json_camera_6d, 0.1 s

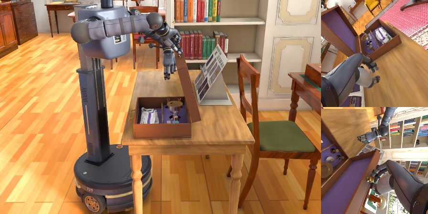R 88 -261 1581, 65 70 30, -1 -38 92, 9, tips 16 33 124, 24 63 125, 6 52 124, -10 43 56, -22 42 51. L 37 -178 1971, 1 92 39, -5 -39 92, 16, tips 15 -32 124, 24 -62 125, 6 -62 125, -10 -40 66, -21 -39 59. Base. Camera 742, -2 -92 -39
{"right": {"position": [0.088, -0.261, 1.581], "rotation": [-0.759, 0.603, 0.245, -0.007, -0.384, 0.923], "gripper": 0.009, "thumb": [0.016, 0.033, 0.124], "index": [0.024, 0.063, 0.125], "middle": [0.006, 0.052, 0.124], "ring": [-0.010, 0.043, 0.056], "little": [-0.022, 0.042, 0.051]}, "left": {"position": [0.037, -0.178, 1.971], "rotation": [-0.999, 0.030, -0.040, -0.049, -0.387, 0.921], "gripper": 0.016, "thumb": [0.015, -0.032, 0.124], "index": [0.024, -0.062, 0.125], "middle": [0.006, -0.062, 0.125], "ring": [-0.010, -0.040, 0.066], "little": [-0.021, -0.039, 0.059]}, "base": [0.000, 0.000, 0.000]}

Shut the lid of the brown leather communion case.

{"right": {"position": [0.076, -0.260, 1.582], "rotation": [-0.745, 0.618, 0.251, -0.012, -0.390, 0.921], "gripper": 0.000, "thumb": [0.017, 0.049, 0.119], "index": [0.022, 0.050, 0.121], "middle": [0.005, 0.047, 0.122], "ring": [-0.010, 0.042, 0.056], "little": [-0.022, 0.042, 0.051]}, "left": {"position": [0.037, -0.178, 1.971], "rotation": [-0.999, 0.031, -0.040, -0.049, -0.387, 0.921], "gripper": 0.016, "thumb": [0.015, -0.031, 0.124], "index": [0.024, -0.062, 0.125], "middle": [0.006, -0.063, 0.125], "ring": [-0.010, -0.040, 0.067], "little": [-0.021, -0.039, 0.059]}, "base": [0.000, 0.000, 0.000]}
